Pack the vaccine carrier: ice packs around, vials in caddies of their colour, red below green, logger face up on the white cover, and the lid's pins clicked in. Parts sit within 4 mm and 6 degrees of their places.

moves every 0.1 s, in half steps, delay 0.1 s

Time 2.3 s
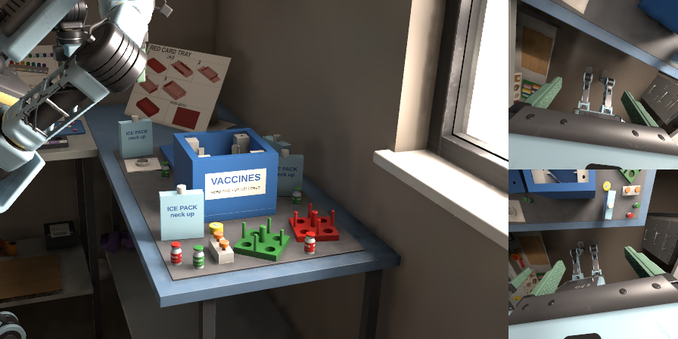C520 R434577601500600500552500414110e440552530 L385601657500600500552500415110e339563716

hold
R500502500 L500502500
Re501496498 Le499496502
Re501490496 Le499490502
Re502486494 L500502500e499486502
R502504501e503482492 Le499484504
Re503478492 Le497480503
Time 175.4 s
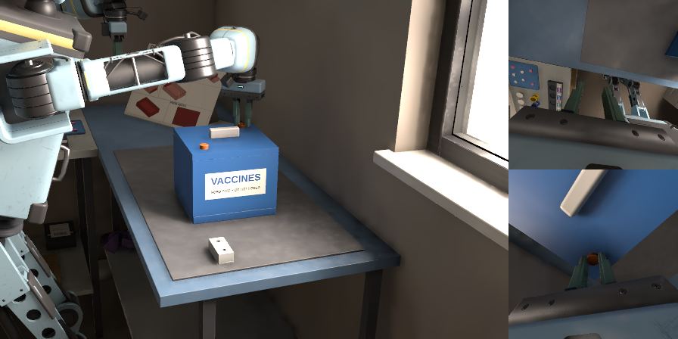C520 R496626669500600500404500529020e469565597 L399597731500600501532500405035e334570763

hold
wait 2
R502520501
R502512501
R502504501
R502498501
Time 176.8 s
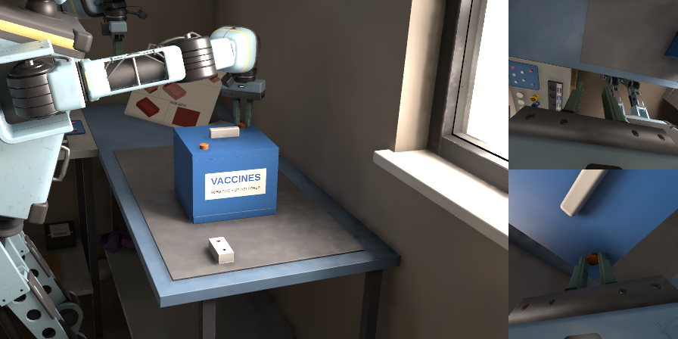C520 R496626669499600500404500529020e469565598 L399597731501600501532500405035e334570763

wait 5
R500500500500500500514
hold
hold
hold
hold
R499488497
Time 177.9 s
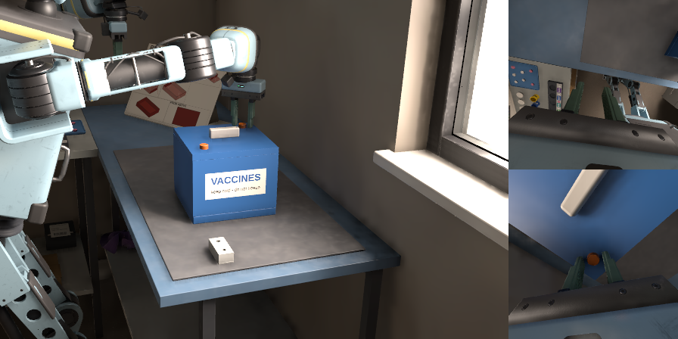C520 R496625669500600500404500529034e469565598 L399597731500600501532500405035e334570763

R499466496500500500507
R495446483
R488436462500500500507
R484434443
R481434434500500500508
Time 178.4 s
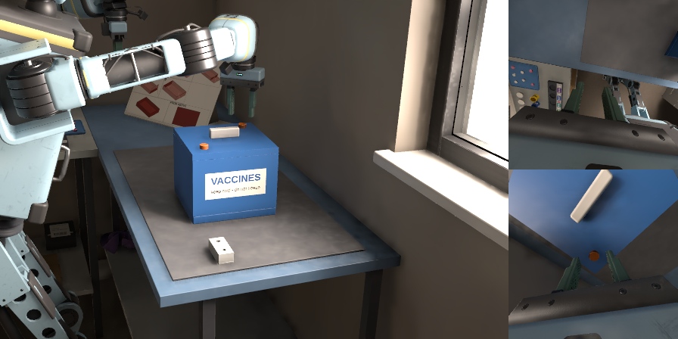C520 R495615665500600500404500529048e470559592 L399597731501600501532500405035e334570763

R480438431
R481442429498500499504
R482450438
R486462450
R490478469
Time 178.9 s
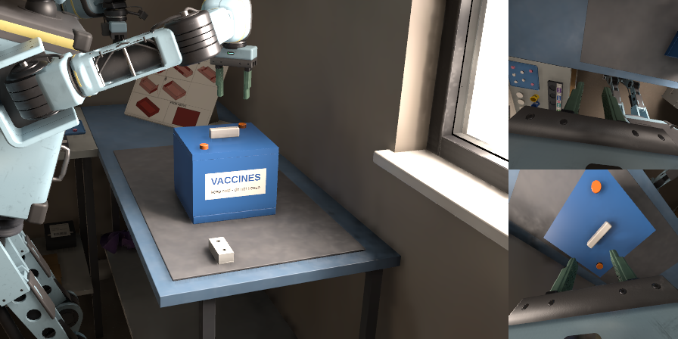C520 R490598647501600500404501529060e472549572 L399597731500600501532500405035e334570763

R496492488
hold
hold
hold
hold
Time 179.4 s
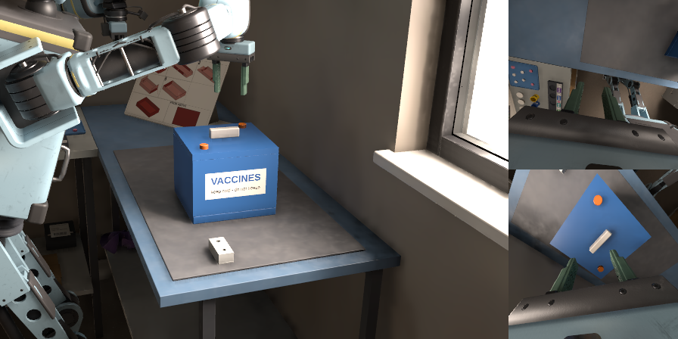C520 R489596643500600500404500529060e472547568 L399597731500600501532500405035e334570763

hold
hold
hold
hold
hold
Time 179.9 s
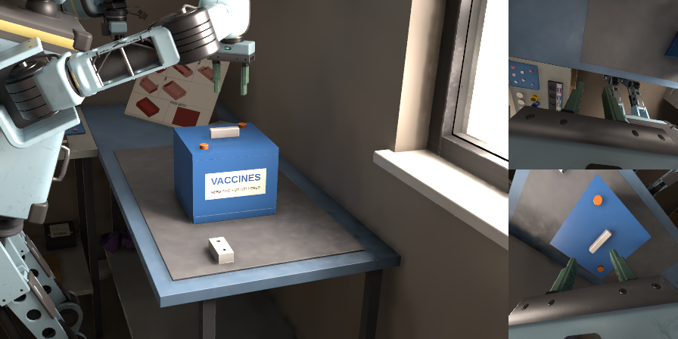C520 R489596643500600500404500529060e472547568 L399597731500600501532500405035e334570763

hold
hold
hold
hold
hold
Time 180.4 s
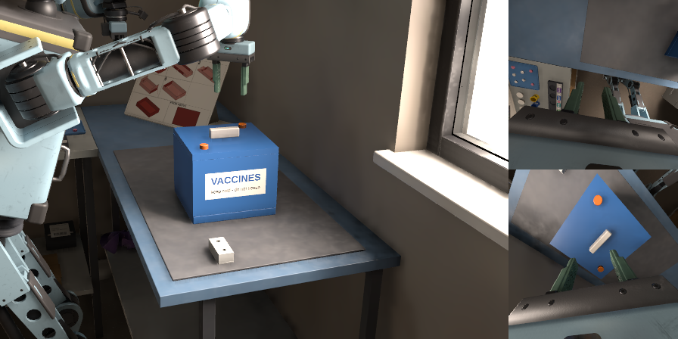C520 R489596643500600500404500529060e472547568 L399597731500600501532500405035e334570763

done
